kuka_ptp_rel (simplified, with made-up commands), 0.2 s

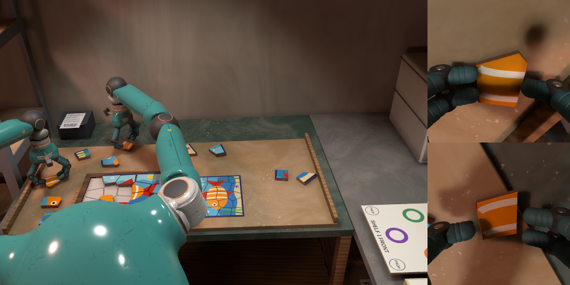R joints 124 41 -68 37 -94 97 -108, 713 -187 39, 1 1 -100, 66 -75 0, 43, tips 0 -30 130, 12 30 131, -12 29 131. L joints 129 50 -84 78 -79 88 155, 605 89 27, -1 -1 -100, -15 99 -1, 38, tips 0 29 130, 12 -26 131, -12 -26 131. Torso joints 268. Base. Camera -664 -50 900, 79 -28 -55, -36 -93 -4

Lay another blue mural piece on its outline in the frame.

L: PTP_REL {A1 0.14, A2 0.03, A3 0.06, A4 -0.03, A5 0.09, A6 0.16, A7 -0.02}
L: GRIP(23.1)
L: SET_thumb({thumb_x 0.0, thumb_y -3.3, thumb_z -1.5})
L: SET_index({index_x 0.0, index_y 3.2, index_z -0.9})
L: SET_middle({middle_x 0.0, middle_y 3.3, middle_z -1.0})
